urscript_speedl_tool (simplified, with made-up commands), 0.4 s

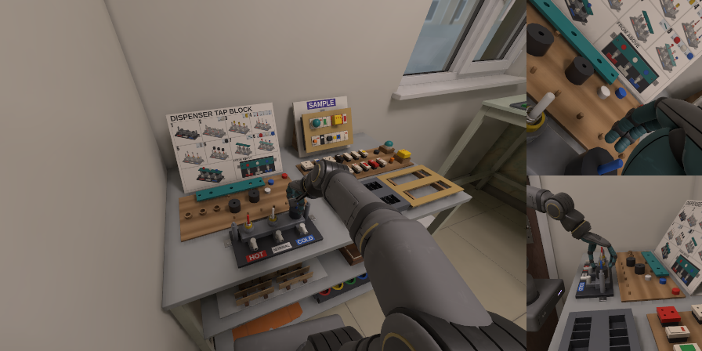R 97 447 426, 0 100 0, -30 0 95, 43, tips 10 11 105, 19 65 105, 4 67 106. Camera 538, 0 62 79, 100 0 0

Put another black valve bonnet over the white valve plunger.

speedl(in_tool([0.060, 0.088, -0.017, 0.00, 0.00, -0.51]), a=5)
rq_move(79)
set_thumb([0.005, -0.005, 0.000])
set_index([-0.003, 0.012, 0.000])
set_middle([0.000, 0.007, 0.000])
